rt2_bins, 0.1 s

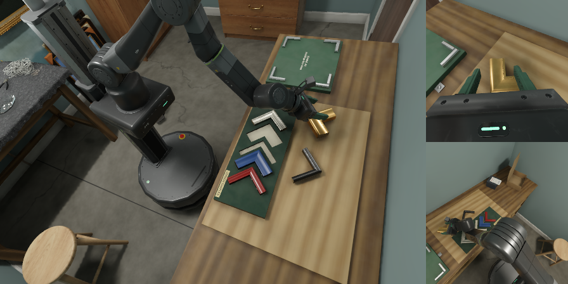R 758 245 928, 54 56 -62, 72 -69 0, 67. Base. Camera 834 -325 1599, -42 36 -83, 83 53 -19

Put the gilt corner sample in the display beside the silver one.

0 131 132 125 128 128 128 100 128 128 128
